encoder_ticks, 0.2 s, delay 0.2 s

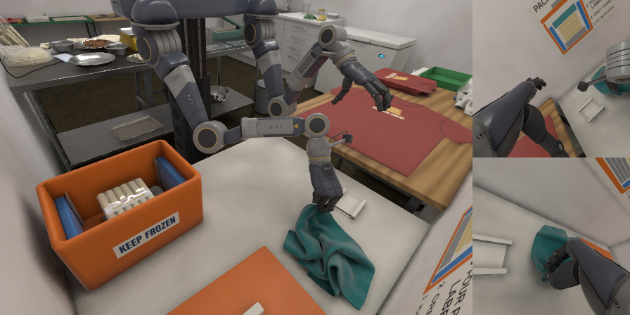R joints -10 48 -34 59 -8 -84 64, 621 -24 66, 0 0 -100, 91 -42 0, 1, tips 12 36 124, 22 51 125, 6 52 126, -10 42 56, -22 41 51. L joints -2 39 9 114 10 -101 -12, 534 190 283, 29 -6 -96, -94 19 -29, 96, tips 15 32 110, 21 -126 111, 3 -126 112, -13 -126 108, -30 -122 88. Torso joints 597. Base. Camera 774 -537 597, -56 54 -62, 66 75 5
1930,2589,1658,2722,1952,1098,2772,1,12,36,124,22,51,125,6,52,126,-10,42,56,-22,41,51,2023,2496,2152,3351,2159,897,1908,96,15,32,110,21,-126,111,3,-126,112,-13,-126,108,-30,-122,88,597,0,0,2048

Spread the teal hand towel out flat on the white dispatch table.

1931,2586,1656,2734,1949,1091,2772,0,19,67,110,19,35,119,5,37,117,-10,43,56,-21,41,52,2023,2495,2153,3360,2161,890,1908,96,15,33,110,22,-126,110,4,-126,112,-13,-126,108,-29,-122,87,597,-10,2,2044
